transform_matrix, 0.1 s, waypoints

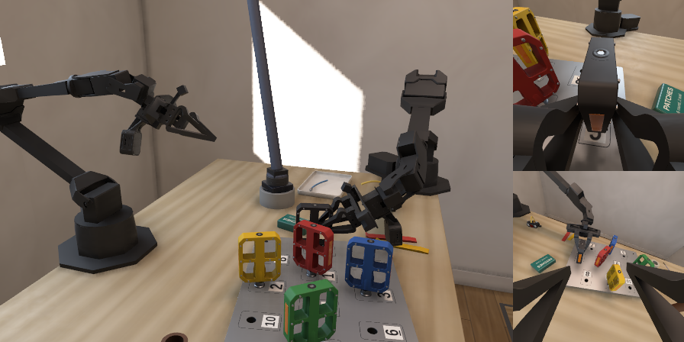R 224 -280 273, 55 67 -50, 83 -46 30, 66. L 317 -69 77, -41 -74 -54, -87 49 0, 23. Camera 970 -540 466, -85 42 -32, 44 90 0
right matrix: 0.032 0.835 0.550 0.224 0.579 -0.464 0.670 -0.280 0.815 0.297 -0.498 0.273; gripper: 0.066
left matrix: -0.263 -0.874 -0.408 0.317 -0.473 0.486 -0.735 -0.069 0.841 -0.001 -0.541 0.077; gripper: 0.023

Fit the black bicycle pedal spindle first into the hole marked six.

right matrix: 0.030 0.833 0.553 0.232 0.578 -0.466 0.670 -0.268 0.816 0.299 -0.495 0.289; gripper: 0.063
left matrix: -0.271 -0.873 -0.406 0.317 -0.481 0.488 -0.728 -0.068 0.834 -0.002 -0.552 0.082; gripper: 0.019
